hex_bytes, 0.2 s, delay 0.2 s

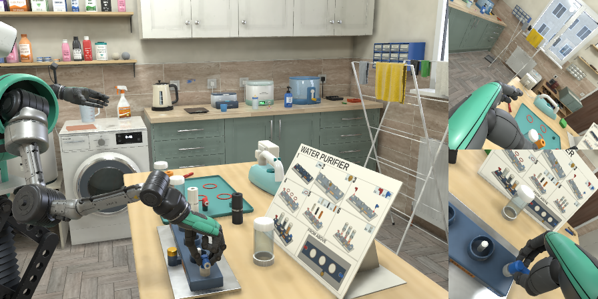R -54 487 882, 3 100 -2, 94 -2 34, 12, tips 14 33 124, 23 61 125, 6 59 125, -10 43 56, -22 42 51. L -533 205 1694, 79 27 -55, -55 -8 -83, 96, tips 15 12 123, 21 -106 124, 4 -106 125, -13 -107 122, -28 -104 102. Base. Camera 570, 0 24 97, 100 2 0

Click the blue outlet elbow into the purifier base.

7FF7FC7CA800800800FEF800800800800800800800800800800800800800800800800800800800800800000800800800800800800800800800800800800800800800800800800
